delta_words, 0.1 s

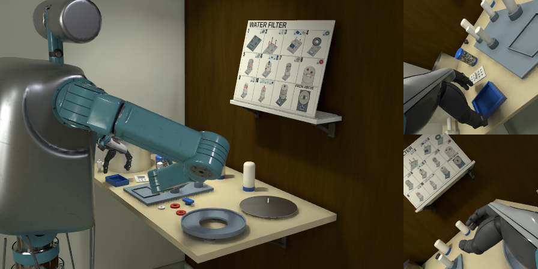R -1 455 1475, 4 14 99, 100 4 -5, 36, tips 15 21 124, 23 72 125, 6 72 125. L -330 558 1777, -15 97 19, -80 0 -60, 76, tips 15 -1 125, 24 -92 125, 7 -92 126. Base. Camera 618, 0 23 97, 100 -1 0

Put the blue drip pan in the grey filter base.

R right 0 tipaway 0 open 1t500501500i500500500m500500500 L left 1 down 25 near 2 ccw 1 close 9t500496500i500505500m500505500 B500500500
